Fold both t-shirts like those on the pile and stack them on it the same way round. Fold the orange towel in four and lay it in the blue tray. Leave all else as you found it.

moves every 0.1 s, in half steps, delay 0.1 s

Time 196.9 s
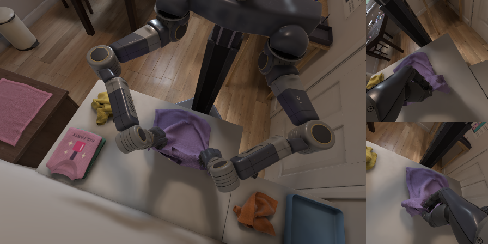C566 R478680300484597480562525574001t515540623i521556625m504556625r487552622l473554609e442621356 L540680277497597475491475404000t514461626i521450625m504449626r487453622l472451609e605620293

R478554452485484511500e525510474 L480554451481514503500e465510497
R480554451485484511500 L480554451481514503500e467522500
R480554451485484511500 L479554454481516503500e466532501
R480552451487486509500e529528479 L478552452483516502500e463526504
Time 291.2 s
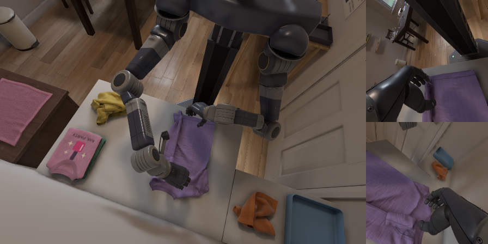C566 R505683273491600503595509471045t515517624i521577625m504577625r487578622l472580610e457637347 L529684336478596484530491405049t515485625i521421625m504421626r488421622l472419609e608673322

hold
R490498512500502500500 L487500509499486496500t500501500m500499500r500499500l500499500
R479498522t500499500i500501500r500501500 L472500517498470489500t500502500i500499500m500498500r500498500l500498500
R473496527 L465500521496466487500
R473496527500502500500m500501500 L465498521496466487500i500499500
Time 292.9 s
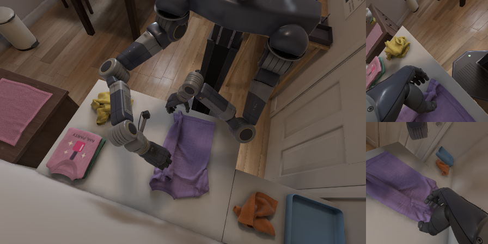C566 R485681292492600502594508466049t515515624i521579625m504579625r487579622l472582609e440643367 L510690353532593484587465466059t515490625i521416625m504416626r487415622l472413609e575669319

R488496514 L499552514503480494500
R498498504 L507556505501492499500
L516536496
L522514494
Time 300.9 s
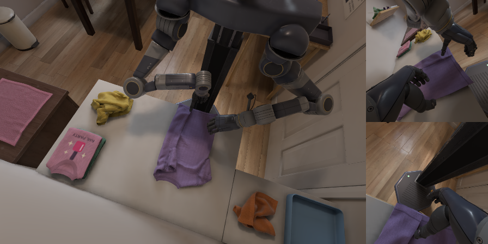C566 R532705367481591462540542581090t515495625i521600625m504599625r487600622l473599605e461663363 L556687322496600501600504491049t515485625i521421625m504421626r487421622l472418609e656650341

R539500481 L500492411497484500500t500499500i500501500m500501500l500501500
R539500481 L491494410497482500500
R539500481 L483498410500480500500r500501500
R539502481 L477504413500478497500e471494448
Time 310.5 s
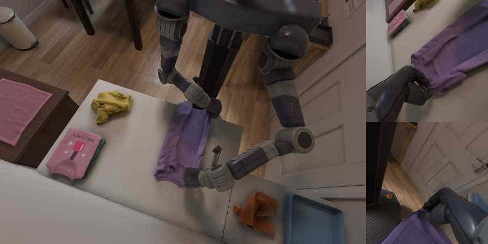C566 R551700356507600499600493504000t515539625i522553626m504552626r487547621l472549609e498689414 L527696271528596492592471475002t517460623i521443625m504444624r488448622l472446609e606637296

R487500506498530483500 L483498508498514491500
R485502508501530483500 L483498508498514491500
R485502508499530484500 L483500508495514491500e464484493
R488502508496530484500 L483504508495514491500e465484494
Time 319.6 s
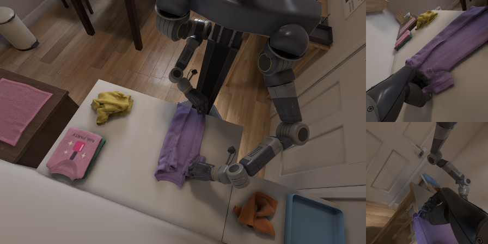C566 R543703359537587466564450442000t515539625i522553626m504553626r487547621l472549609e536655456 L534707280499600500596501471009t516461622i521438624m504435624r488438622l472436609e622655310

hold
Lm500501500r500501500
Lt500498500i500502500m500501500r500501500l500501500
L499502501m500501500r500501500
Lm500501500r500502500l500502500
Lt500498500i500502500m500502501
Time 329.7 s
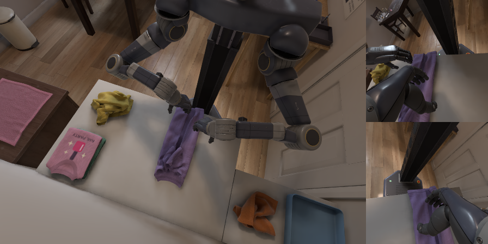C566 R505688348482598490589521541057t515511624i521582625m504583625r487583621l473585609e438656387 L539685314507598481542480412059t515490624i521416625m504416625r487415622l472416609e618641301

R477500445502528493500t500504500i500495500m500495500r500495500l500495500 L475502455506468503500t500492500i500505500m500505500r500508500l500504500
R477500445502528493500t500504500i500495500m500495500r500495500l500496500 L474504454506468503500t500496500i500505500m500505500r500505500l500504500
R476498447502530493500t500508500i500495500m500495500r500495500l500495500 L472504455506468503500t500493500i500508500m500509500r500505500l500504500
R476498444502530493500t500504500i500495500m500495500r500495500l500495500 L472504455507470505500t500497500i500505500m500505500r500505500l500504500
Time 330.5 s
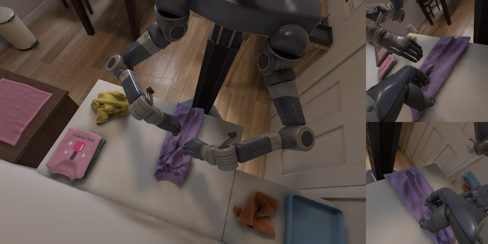C566 R494689323491600501600509499031t515523624i521569625m504570626r487570622l472572609e440657384 L526687294507600495580491440032t515477624i521430625m504430625r487430622l472427609e614644301

R485524433496528493500t500504500i500495500m500495500r500495500l500495500e511506485 L454522455502466509500t500496500i500505500m500505500r500506500l500505500
R487534439498528491500t500504500i500495500m500494500r500495500l500495500e515512487 L456532461504466507500t500496500i500505500m500505500r500505500l500505500
R490540447498528491500t500505500i500496500r500496500l500496500 L463540469504468507500t500495500i500505500m500505500l500505500
R493552463497520494500t500505500 L476552476501478507500t499495500i500503500m500503500l500504500
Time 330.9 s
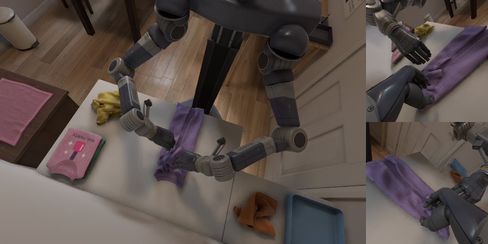C566 R491695308498600501597502478020t515528625i521563625m504563626r487563622l472566609e443659381 L517693285502600499592498462020t516472625i521437625m504436625r487437622l472433609e609648301

R497562479499510499500t500503499i500498499 L488562487498488504500t500496499i500502499
R500548492t500507498i500496499m500497499 L496550496499494501500t500498500i500501500
R500524500t500501500i500501500m500499500 L500528500
R500510503i500501501 L500512503i500499500e497500500
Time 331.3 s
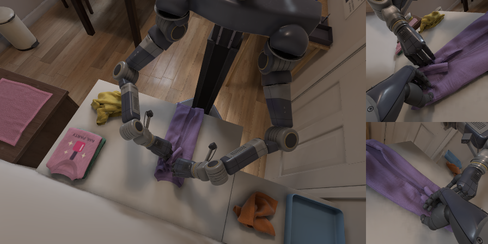C566 R491706304500600501596500471010t515534623i521559625m504560625r487562621l473564609e446663382 L514705282500600500596500470014t515468624i521439625m504439625r487438622l472436609e608653304

R500506503t500499500i500501500m500499500r500494500l500493500 L503508503
Rt500506498i500497499m500498499 L510504496
R500502503500502500500t500504499r500495500 L517502492
Rt500502500i500499500m500499500 L519498491i500500501
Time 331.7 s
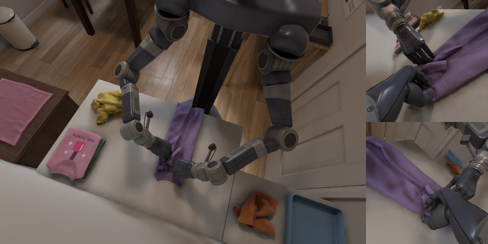C566 R491707304500600500596500471008t515536623i521559624m504559624r487556622l472558609e446663382 L515706281500600500595500470014t515467624i521438625m504439625r487438622l472436609e609653304

R497502503500500500500 L520498492
Rt500499500 L522500491
R497502503t500499500r500499500l500499500 L520500490i500501500
R497502503 L520500490
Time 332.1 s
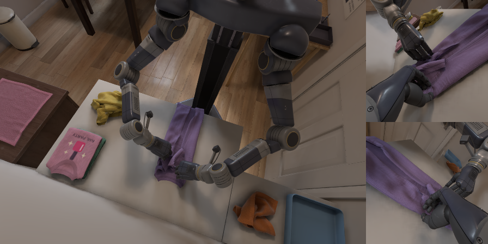C566 R490707304500600500595500470008t515536623i521559625m504559625r487555622l473557609e446663382 L519706279500600500595500470014t515467624i521438626m504439625r487438622l472436609e611654305

R496496504t500499500 L520494492t500503500i500499499m500497500r500498500l500498500
R495468507500494503500t500498501i500501501m500501501r500502500l500502500 L520468498500506497500
R497438511500488506500t500495501i500504501m500504501r500507500l500507500e478468482 L521442502499512496500t500503500i500498499m500497500r500497500l500497500e511466482
R497430524502480509500t500492501i500508500m500508500r500511500l499511500e474460483 L523436514496518493500t500505500i500495500m500496500r500496500l500496500e511458479
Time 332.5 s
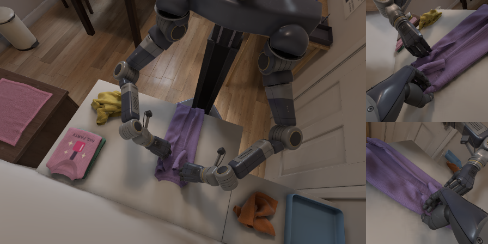C566 R489702305499600500596501473011t515534624i521560625m504559625r487556622l473558609e444660381 L524702278501600500595499467018t515470624i521437625m504436625r487436622l472434609e614651304

R497436541502474511500t500496500i500504500m500504500r500508500l500507500e476464489 L529442525495524491500t500504500l500496500
R496448558502472511500t500492500i500508500m500508500r500510500l500509500e478474506 L532450538495526491500t500506500i500494501m500494500r500494500l500494500
R494460573501472510500t500497500i500503500m500503500r500504500l500505500e481482520 L536458548496526490500t500503500i500497500m500497500r500497500l500497500
R493472582502474509500t500492500i500508500m500508500r500508500l500509500e482492533 L540470558496526490500t500506500i500494500m500494500r500494500l500494500
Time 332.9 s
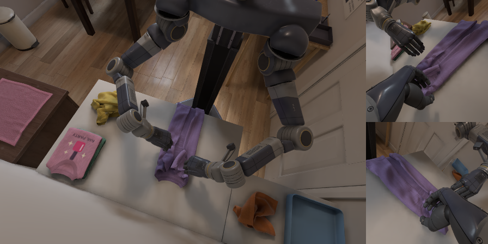C566 R488690314491600500599509492027t515526624i521568625m504568625r487569622l472570609e439655383 L530690284506600495587492452030t515475625i521431626m504431625r487430622l472428609e618644302

R494484579502478509500 L538482560496524490500
R496494549503488506500 L524492541497516494500
R499498517
hold
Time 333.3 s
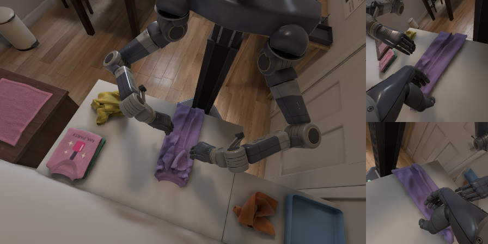C566 R486686328486599499599514505039t515520624i521574625m504574625r487575622l473577609e437655388 L537686294511599491579486440039t515480625i521426625m504426625r487425622l472424609e622643303

hold
hold
hold
R503498503
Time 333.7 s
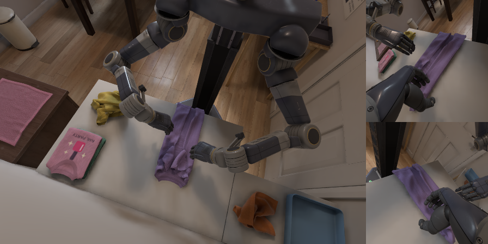C566 R486687327486599500599514505040t515519624i521574625m504574625r487575622l473577609e437655388 L536687293511599491579486440039t515480625i521426625m504426625r487425622l472423609e621643303

hold
hold
hold
R515500522498486504500t500497500i500503500m500503500r500503500l500503500 L504500531496512498500t500504500i500497500m500497500r500497500l500497500
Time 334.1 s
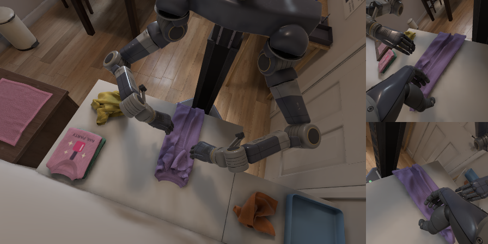C566 R487687327486599500599514505040t515519624i521574625m504574626r487575622l473577609e437655388 L536687293511599491579486440039t515480625i521426625m504426625r487425622l472423609e621643303

R526500544497472506500t500496500i500504500m500504500r500504500l500504500 L506500560493526495500
R532500552495468507500t500494500i500506500m500506500r500506500l500506500 L505498571493532495500t500506500i500494500m500494500r500494500l500494500e493494495
R532500552497468508500t500497500i500503500m500503500r500503500l500503500 L505498571493532495500t500503500i500497500m500497500r500497500l500497500e490492492
R532502550497468508500t500494500i500505500m500505500r500505500l500505500 L507500570493532495500t500506500i500494500m500494500r500494500l500495500e488494492
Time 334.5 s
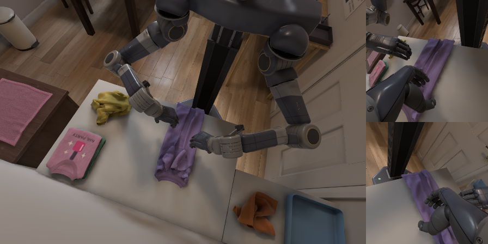C566 R493687337482598493595520526051t515514624i521580625m504580626r487580622l473582609e437655389 L537687307511598484563480425050t515486625i521420625m504420626r487420622l472418610e620642302

R529504547498468507500t500497500i500503500m500503500r500503500l500503500e497494494 L507502570493532495500t500503500i500497500m500497500r500497500e483496491
R529504547498468507500t500494500i500506500m500506500r500506500l501504500e491480490 L505502568493532495500t500506500i500494500m500494500r500494500l501496500e479496492
R529504547498468507500t500497500i500503500m500503500r500503500l500502500e487470485 L505502571495532494500t500503500i500497500m500497500r500497500l500497500e474496489
R526504546497468508500t500493500i500506500m500506500r500507500l500503500e491476484 L505500571496530496500t500507500i500494500m500494500r500493500l501497499e469496490
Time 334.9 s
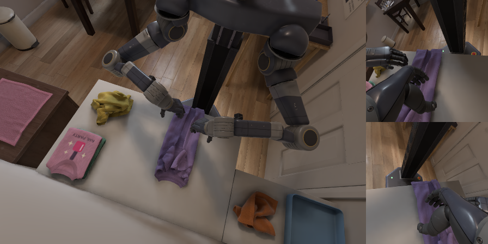C566 R499688347478597486584526548062t515509624i521585625m504585626r487586622l473588609e435651387 L538687321510597476543474413062t515491625i521415626m504415626r487414622l472412610e616641300

R526506546497468508500t500497500i500503500m500503500r500503500l500503499e499490482 L505500571494530497500t500504500i500497500m500497500r500496500l500497499e465496489
R528508545497468506500t500493500i500506500m500507500r500506500l500506498e505498482 L505502568492532497500t500507500i500494500m500494500r500494499l500494498
R526512544497468506500t500496500i500503500m500504500r500503500 L505504568492532497500l500497499
R525522545494468505500t500494500i500506500m500506500r500506500l499505498 L505510571493530498500t500505500i500495500m500494500r500495500l500495498
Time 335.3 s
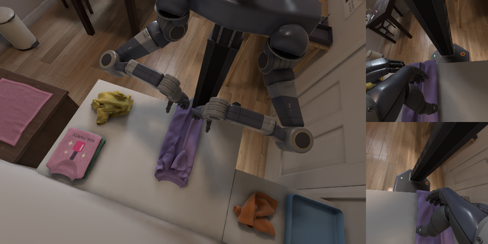C566 R504690356477595478569532566074t515502624i521591626m504592626r487592622l473593608e436650383 L539688336506595469520468407075t515498625i521408626m504409626r487408621l473407608e607640297

R525536545493470507500 L507520572492530500500t500504500i500495500m500495500r500495500l500495498
R525552542493470507500t500495500i500505500m500504500r500505500l500504498 L505528571492530500500t501504500i500496500m500496500
R524562541491470505500t500496500i500504500m500504500r500504500l500504498 L504536570492532500500t501505500i500495500m500496500r500496500l500496498
R521568541493470504500t500497500i500503500m500504500r500503500 L504540570490532501500i500497500m500497500
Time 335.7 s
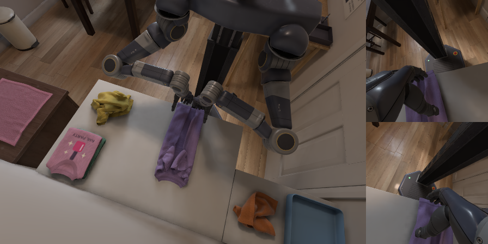C566 R509700365479592467550539577086t515496624i521598626m504597626r487598622l472598605e438653381 L540694351499592462498462408086t515504625i521402626m504403626r487402622l473402606e594643297

R518566538494472505500 L506540565490528501500e429512511
R513552523497484503500 L505532541494518500500
R505534509 L502522514l499498499
R504516507500500500500 L501516501l498497499
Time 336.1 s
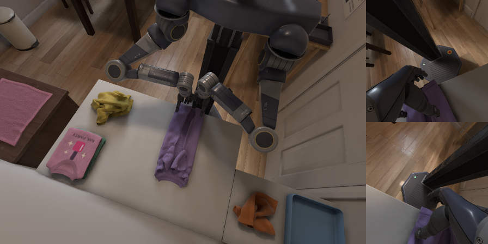C566 R512712370482591462538542582090t514495624i521599626m504599626r487599622l472599605e440655380 L540701360493590458485457411090t515506625i521401626m504401626r487401622l474402606e584645299

R507504510 L501516499
R508500515 L501516499l498497499
R508496515t501500500 L500516500
R502490509 L500516500l498500500
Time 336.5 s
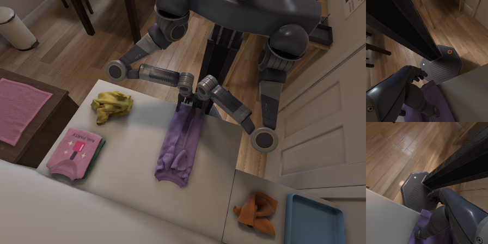C566 R513712372482591461538542582090t515494624i521599626m504599626r487599622l472599605e441656380 L540704359493591458485457411090t515506625i521401626m504401626r487401622l472400604e585646300

R497484500 L503518500
R487482485 L503518500l500499500
R480486475 L503516500l501499500
R484492482
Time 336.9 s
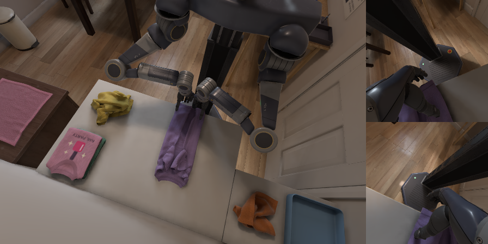C566 R510709370482591462538542582090t515494624i521599626m504599626r487599622l472599605e439653381 L540708359493591458485457411090t515506625i521401626m504401626r487401622l472400605e586648300

L500502500
hold
hold
R503498489t500501500l500501500 L502498490l500499500
R503496476t500506501i500498500m500499500r500498500l500498501 L503498476t500496501i500502501m500501500r500502500l500501500
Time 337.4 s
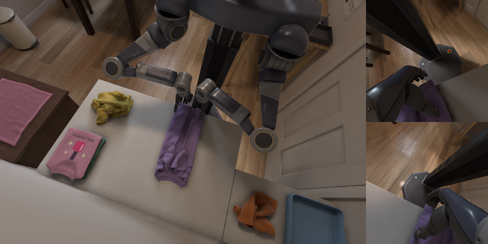C566 R509709369482591462538542582090t515494624i521599626m504599626r487599622l472600605e438653380 L540709359493591458485458411090t515506625i521401626m504401626r487401622l473402606e587647300

R498492474t500503500i500497500m500497500l500501499 L501494475t500497500i500503500m500502500
R495488480t500503500i500499500m500499499r500495500l500496502 L499488482t500498500i500501500m501500500r500504500l500502501
R494484487t500507501i500497501m500498500r500495500l500496502 L498484489t500495501i500502500m500501500r500504500l500502501
R495480491t499504500i500496500m500495500 L496480493t499496499i500504499m500504499r500505500l500506503
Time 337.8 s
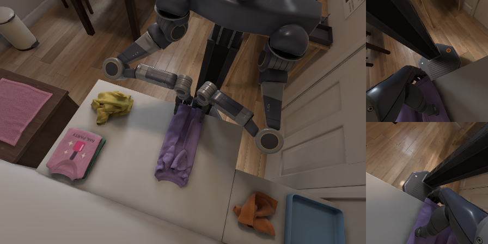C566 R509707363482591462538542582083t515499625i521597626m504598625r487595622l472598606e438651379 L540707354493591458485458411085t515503625i521403626m504402626r487404622l473403606e590645299

R497478494i500495499r500496500 L495478494t499499500i500501500m500499500r500502500l500501501
R502478496t500504499i500492499m500492500r500496500l500495502 L496480496t500498500i499500500m500501500r500502500l500501500
R501486499t500502500i500496500m500495500r500496500l500492502 L499486499t500499499i500503500m500504500r500503500l500502501
R501494501t500506500i500494500m500492500r500496500l500491502 Lt500492500i500510500m500512500r500509500l499506501
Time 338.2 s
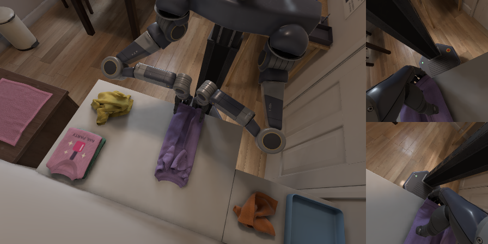C566 R508702362482591462538542582069t515505625i521588625m504590625r487590622l472592608e438650378 L539703352493591458485458411080t515499625i521405626m504404625r487408622l473408608e589643298

R503498506t500504500i500495500m500495500r500496500l500494500 L501500504t500491499i500510499m500512500r500505500l499505501
R505502509t500507500i500495500m500495500r500492500l500495500 L502502509t500490500i500510500m500512500r500507500l500505500
R505504509t500503500i500495500m500495500r500495500l500496500 L502502509t500491500i500504500m500505500r500505500l500505500
R504502507t500507500i500495500m500495500r500495500l500495500 L502502509t500494500i500505500m500505500r500508500l500504500
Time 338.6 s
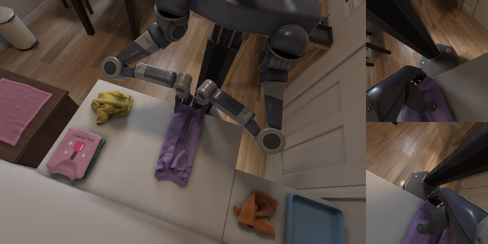C566 R509703363482591462538542582057t515511625i521583625m504583625r487583622l473583609e438651378 L539703353493591458485458411055t515489625i521418626m504419625r487416622l473415609e589644298

R504502507t500503500i500495500m500495500r500495500l500495500 L502504509t500497500i500505500m500505500r500505500l500505500
R505504509t500507500i500495500m500495500r500495500l500495500 L502504509t500494500i500509500m500505500r500505500l500505500
R505504509t500504500i500495500m500495500r500495500l500495500 L502502509t500497500i500505500m500505500r500505500l500505500
R504502507t500507500i500495500m500495500r500494500l500495500 L502502509t500493500i500506500m500505500r500505500l500505500
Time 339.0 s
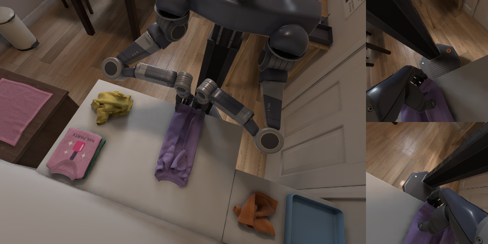C566 R509703364482591462538542582044t515517625i521576625m504577625r487577622l473576609e439651378 L539703355493590458485457411042t515482625i521425626m504424625r487423622l473422609e588645299

R504502507t500504500i500495500m500495500r500494500l500495500 L502504509t500496500i500506500m500505500r500505500l500505500
R504502507t500508500i500495500m500495500r500494500l500495500 L501504510t500492500m500505500r500505500l500505500
R505502509t500505500i500495500m500495500r500494500l500495500 L501502510t500495500i500506500m500505500r500505500l500505500
R505502509t500505500i500495500m500495500r500494500l500495500 L502502509t500495500i500506500m500505500r500505500l500505500
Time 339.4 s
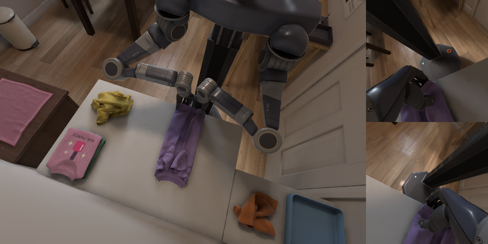C566 R510704366482591461538542582031t515524625i521569625m504570625r487570622l473570609e439652378 L539704356493591458485458411029t515475625i521432626m504431625r487430622l473428609e587645299

R505502506t500505500i500495500m500495500r500494500l500495500 L501502507t500495500i500506500m500505500r500505500l500505500
R505504506t500506500i500495500m500495500r500494500l500495500 L501502507t500495500i500506500m500505500r500505500l500505500
R505504506t500505500i500495500m500494500r500494500l500495500 L501502507t500495500i500505500m500505500r500505500l500505500
R505502506t500506500i500495500m500494500r500494500l500495500 L501502507t500495500i500506500m500505500r500505500l500505500
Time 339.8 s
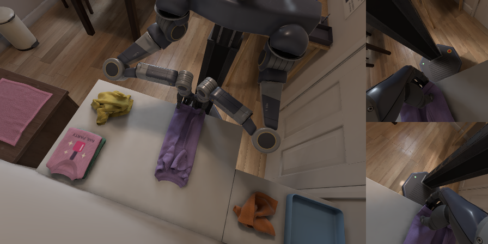C566 R510705367483591461538542582018t515530625i521563626m504564626r487562622l473563609e439652378 L540705358492591458485457411016t515469625i521439626m504437625r487436622l473435609e586646299

R504502507t500506500i500494500m500494500r500494500l500495500 L500502508t500494500i500506500m500505500r500505500l499505500
R505502506t500506500i500494500m500494500r500494499l500495500 L500502508t500494500i500507500m500505500r500506500l499505500
Rt500506500i500494500m500494500r500494499l500495500 Lt500494499i500507499m500506499r500506500l500505500
Rt500507500i500494500m500494500r500494500l500495500 Lt500493499i500508498m500506499r500506500l500506500
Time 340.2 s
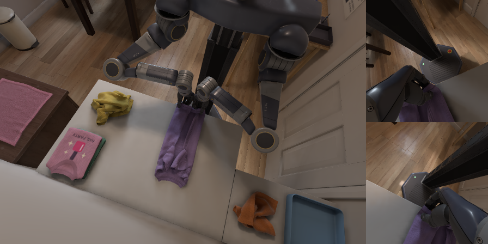C566 R511705368483591461538542582005t515537625i521556626m504556626r487554622l473557609e439652378 L540705359492590458485457411005t516464625i521446627m504443626r487443622l472441609e586647300

Rt500508499i500493499m500493499r500495500l500495500 Lt499495499m500506500r500506500l500506500
Ri500492498m500493499r500495500l500495500 Lt499497499i500503499m500505500r500506500l500506500
Ri499495498m500496498l500496500 Lm500507499r500505500l500505500
Rt500514496i499493498m501496498 Lt500492498i499504499m500502499
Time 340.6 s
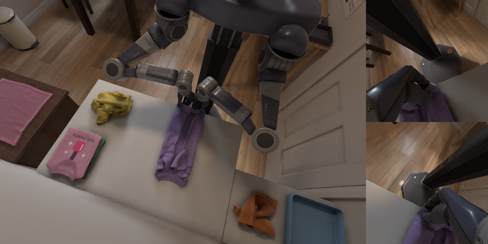C566 R511705368483591461538542582002t515536626i522553626m503553627r487548622l473551609e439652378 L540705359492591458485458411003t515466626i521448626m504448627r487451622l472448610e586647300

Rt501518494i499490497m501495497 Lt500487497i499506498m500502498
Rt501519494m501494497 Lt501482495i499509497m500503497
Lt501482494
Li499510496
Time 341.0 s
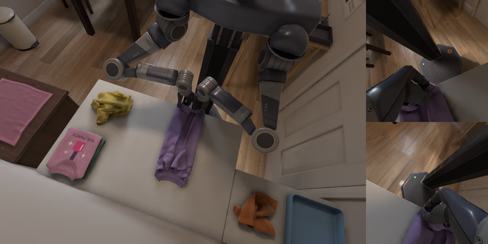C566 R511705368483591461538542582001t516537626i522553626m504553627r487547622l473549609e439652378 L540705359492591458485458411002t515464626i521448626m503447626r487453622l472451609e586647300

Lm501505498
R503486500 L499486501
R503462500501500501500 L499460501500494497500
R501444499501498501500 L497442500e486476491
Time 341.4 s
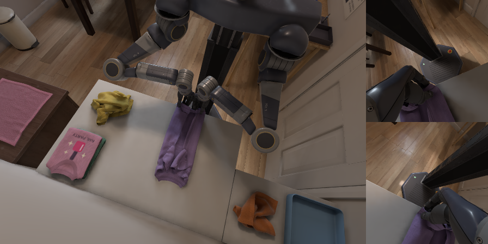C566 R511701368484591461538542582001t516537626i522553626m504553627r487547622l473549609e439652378 L540702359492591459486458410002t515464625i521447626m504447626r487453622l472451609e586646299

R501438499500496503500 L497438497499494499500e483472491
R501436499503498503500e504464453 L497438497500494497500e486474491
R501436499504500502500e499448452 L499436499503494497500
R500436497504500502500e495438456 L500436497506496497500
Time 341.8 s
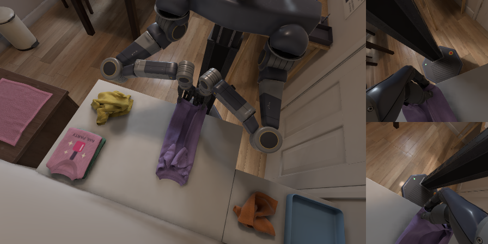C566 R511688367485591462536541584001t516537626i522553626m504553627r487547622l473549609e439645371 L540688358493591460488459410002t515464625i521447626m504447626r487453622l472451609e584640297

R500438497506500500500e497444464 L499438496
R500438494506500500500e494446470 L499438493504498496500
R499438493507500499500e493436477 L499436493507500496500
R498438489509502498500e492442485 L499438487509500498500
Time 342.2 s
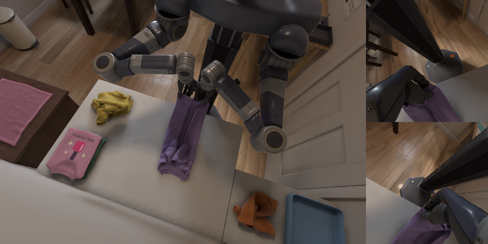C566 R510675366486593467537536586001t516537626i522553626m504553627r487547622l473549609e438632365 L540675357495593464488464408002t515464625i521447626m504447626r487453622l472451609e583635296

R495442483509500498500e489442494 L498442480510498499500
R490454468509500498500e490448501 L494454467510498496500
R487472453509500498500e491462505 L489472453509500498500
R483486445509500498500e493462507 L485488446507500499500e540476490
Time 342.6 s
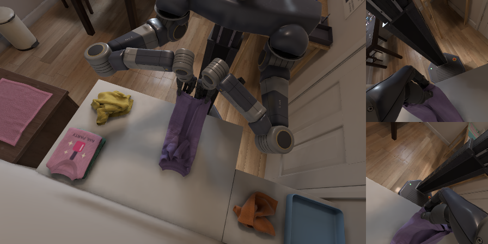C566 R508665359489596473538529588001t516537626i522553626m504553627r487547622l473549609e435622365 L538665350496596471488471405002t515464625i521447626m504447626r487453622l472451609e588632294

R483492443e496468501 L486494443504500499500e539472489
R484494441504500499500e502486496 L487496441504500499500e529486496
R484496444504500499500e505492493 L486496443504500499500e524494497
R484500444504500499500e505474493 L484500441504500499500e520474495
